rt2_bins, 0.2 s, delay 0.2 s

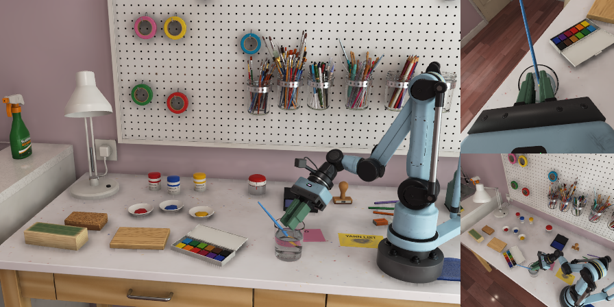R 227 209 898, 3 77 -64, 100 -4 0, 14. Camera -556 1013 1455, 75 -58 -31, -61 -79 0

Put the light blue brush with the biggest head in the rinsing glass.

0 128 127 129 128 128 128 217
